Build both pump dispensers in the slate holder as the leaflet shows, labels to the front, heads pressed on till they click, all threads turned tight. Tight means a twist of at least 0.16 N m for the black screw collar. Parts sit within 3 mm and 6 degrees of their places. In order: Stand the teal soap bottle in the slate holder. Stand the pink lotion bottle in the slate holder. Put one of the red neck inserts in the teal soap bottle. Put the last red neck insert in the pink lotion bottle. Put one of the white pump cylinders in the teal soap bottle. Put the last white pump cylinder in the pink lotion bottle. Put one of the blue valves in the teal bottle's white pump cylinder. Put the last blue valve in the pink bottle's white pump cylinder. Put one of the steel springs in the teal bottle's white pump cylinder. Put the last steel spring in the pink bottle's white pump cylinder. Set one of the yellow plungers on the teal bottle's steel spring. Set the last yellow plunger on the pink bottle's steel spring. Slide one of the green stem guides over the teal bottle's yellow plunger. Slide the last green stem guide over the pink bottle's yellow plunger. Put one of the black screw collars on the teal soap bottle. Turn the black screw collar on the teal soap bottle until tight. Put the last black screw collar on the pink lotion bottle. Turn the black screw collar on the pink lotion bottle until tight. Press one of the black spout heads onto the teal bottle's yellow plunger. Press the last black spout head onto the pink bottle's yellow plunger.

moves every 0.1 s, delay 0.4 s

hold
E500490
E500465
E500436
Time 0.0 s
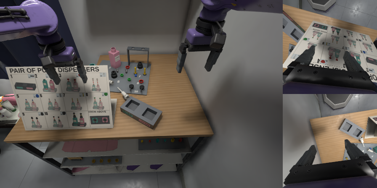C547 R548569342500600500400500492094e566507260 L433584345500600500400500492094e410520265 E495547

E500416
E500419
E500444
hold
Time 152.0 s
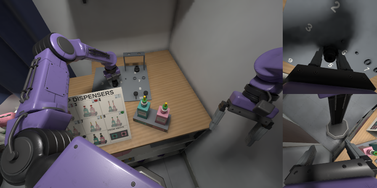C554 R569600281478588458412500547094e566507235 L456671394500600500584500553040e435562334 E528554

L502471498500501500500
L508455491500508500500e486467489
L515449480500517500500
L527449465500529500500
L536452454499539500500
L542456446499546501500
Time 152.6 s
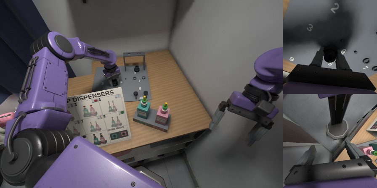C554 R569600281478588458412500547094e566507235 L456666394500600500585500553040e433556332 E528554

L544457444499549501500
L545457443499549500500
L544457443499549500500
L544456443499548500500e492482484
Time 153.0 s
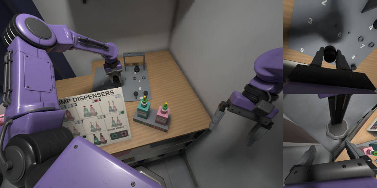C554 R569600281478588458412500547094e566507235 L463651385500600501596499528040e428545327 E528554

L544456443499549500500e496485486
L544456444499549501500e500487489
L543457444499548501500
L540460448499545501500
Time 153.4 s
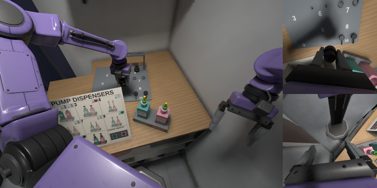C554 R569600281478588458412500547094e566507235 L480635364500600501594500465040e424533319 E528554

L535466454499539500500
L526484467499529500500
L516502480499518500500
L507510490
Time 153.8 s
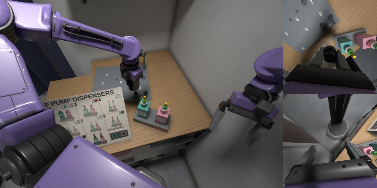C554 R569600281478588458412500547094e566507235 L495619345499600501560501420040e425528315 E528554

hold
L501502499
hold
hold
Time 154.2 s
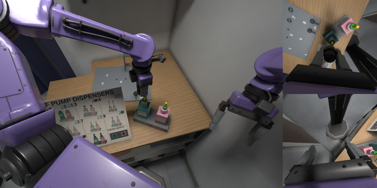C554 R569600281478588458412500547094e566507235 L502614334499600501533501405040e428527315 E528554

L504511501
L506523502
L507532502
L505533501
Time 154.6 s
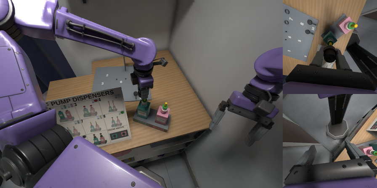C554 R569600281478588458412500547094e566507235 L503616333499600500530501405040e429527316 E528554

L503529500500500499500
L501525500
L500518500
L500513500
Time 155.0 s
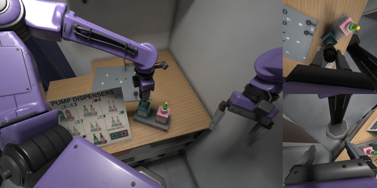C554 R569600281478588458412500547094e566507235 L505623334499600500530500405040e434529319 E528554

L500508500
L500505500
hold
hold
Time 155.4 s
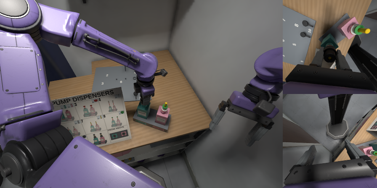C554 R569600281478588458412500547094e566507235 L505631334500600500530500405040e436532322 E528554

hold
hold
hold
hold
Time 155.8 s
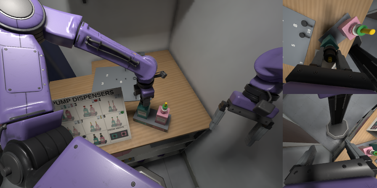C554 R569600281478588458412500547094e566507235 L505633334500600500530500405040e436532322 E528554

L499501500
L499502500
L499503500
L500504500
L500505500
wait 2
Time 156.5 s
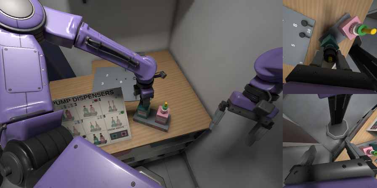C554 R569600281478588458412500547094e566507235 L505634334500600500530500405040e436532322 E528554

hold
L500502500
hold
hold
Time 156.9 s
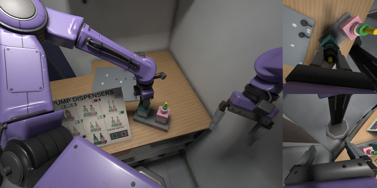C554 R569600281478588458412500547094e566507235 L505635334500600500530500405040e437533323 E528554

L500502500500507500500
L500502500500514500500
L500502500500520500500
L500503500500520500500
L500503500500514500500
hold
L500503500500503500500
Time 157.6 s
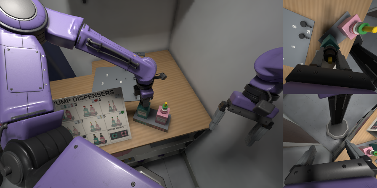C554 R569600281478588458412500547094e566507235 L505635334500600500524500403040e436533323 E528554

hold
hold
L500503500500500500510
L500503500500500500509
